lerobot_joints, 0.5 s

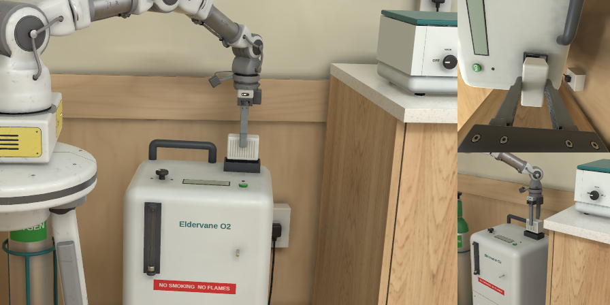R joints -42 74 0 46 0 60 50, 522 441 739, 0 0 -100, 15 99 0, 39. Torso joints 238. Camera 234 -1443 1219, 13 96 -26, 99 -12 4
{"j1.pos": -41.5, "j2.pos": 73.9, "j3.pos": -0.4, "j4.pos": 45.6, "j5.pos": 0.3, "j6.pos": 60.4, "j7.pos": 49.6, "grip.pos": 49, "t1.pos": 237.8}

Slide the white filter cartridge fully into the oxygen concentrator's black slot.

{"j1.pos": -41.5, "j2.pos": 76.9, "j3.pos": -0.4, "j4.pos": 44.1, "j5.pos": 0.3, "j6.pos": 58.9, "j7.pos": 49.6, "grip.pos": 45, "t1.pos": 237.8}
